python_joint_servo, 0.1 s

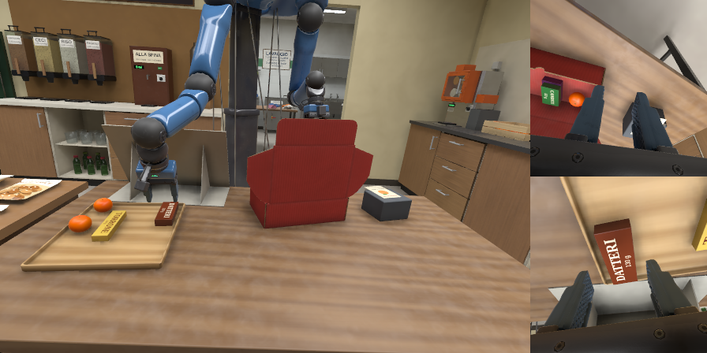R joints 44 24 54 -8 -102 161, 343 -513 96, -38 18 -91, -42 -91 0, 62. L joints -27 -25 137 -5 -97 16, 305 122 238, 26 -4 -97, 17 98 0, 34. Torso joints 832. Base. Camera 1117 -684 424, -78 54 -32, 55 83 6
right.servo_j([0.771, 0.418, 0.947, -0.139, -1.775, 2.808])
right.gripper.move(0.062)
left.servo_j([-0.469, -0.442, 2.384, -0.079, -1.689, 0.273])
left.gripper.move(0.034)
torso.move(0.832)
base.move(0.000, 0.000, 0.000)

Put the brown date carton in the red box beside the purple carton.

right.servo_j([0.782, 0.374, 0.962, -0.142, -1.747, 2.801])
left.servo_j([-0.469, -0.443, 2.385, -0.080, -1.688, 0.274])
